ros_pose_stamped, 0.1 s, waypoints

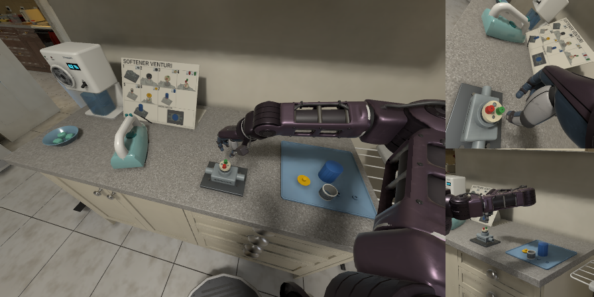R 473 -107 146, 5 3 -100, 80 59 6, 15, tips 12 20 105, 13 58 105, 5 36 62, -8 34 55, -18 33 49. Base. Camera 129 -20 527, 68 -15 -72, -21 -98 0
pose: {position: {x: 0.4734, y: -0.1069, z: 0.1460}, orientation: {x: 0.449, y: 0.893, z: 0.024, w: 0.017}}
gripper: {position: 0.0145}
thumb: {thumb_x: 0.0125, thumb_y: 0.0201, thumb_z: 0.1047}
index: {index_x: 0.0130, index_y: 0.0584, index_z: 0.1052}
middle: {middle_x: 0.0051, middle_y: 0.0360, middle_z: 0.0619}
ring: {ring_x: -0.0083, ring_y: 0.0340, ring_z: 0.0554}
little: {little_x: -0.0178, little_y: 0.0332, little_z: 0.0494}
base: {forward: 0.0000, left: 0.0000, turn_left: 0.000}

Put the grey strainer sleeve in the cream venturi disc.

pose: {position: {x: 0.4740, y: -0.1064, z: 0.1541}, orientation: {x: 0.450, y: 0.893, z: 0.022, w: 0.015}}
gripper: {position: 0.0142}
thumb: {thumb_x: 0.0126, thumb_y: 0.0191, thumb_z: 0.1044}
index: {index_x: 0.0126, index_y: 0.0582, index_z: 0.1052}
middle: {middle_x: 0.0051, middle_y: 0.0362, middle_z: 0.0625}
ring: {ring_x: -0.0083, ring_y: 0.0340, ring_z: 0.0549}
little: {little_x: -0.0179, little_y: 0.0324, little_z: 0.0501}
base: {forward: 0.0006, left: 0.0003, turn_left: 0.000}
